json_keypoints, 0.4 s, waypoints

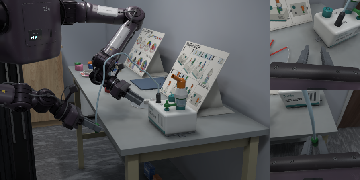R 439 -68 854, 59 60 -54, 72 -69 3, 16. L 430 248 864, 83 24 -49, 28 -96 0, 31. Base. Camera 1159 -995 1312, -50 82 -27, 86 51 -1
{"right": {"points": [368.4, -139.0, 919.0, 426.3, -55.0, 853.3, 452.3, -80.0, 854.2]}, "left": {"points": [329.5, 219.4, 923.5, 436.7, 223.9, 864.1, 422.6, 272.9, 864.1]}, "base": [0.0, 0.0, 0.000]}

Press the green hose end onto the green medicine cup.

{"right": {"points": [402.7, -104.5, 985.3, 466.6, -22.9, 923.2, 487.4, -43.5, 924.4]}, "left": {"points": [329.3, 220.1, 922.8, 436.7, 224.5, 863.6, 422.5, 273.6, 863.7]}}
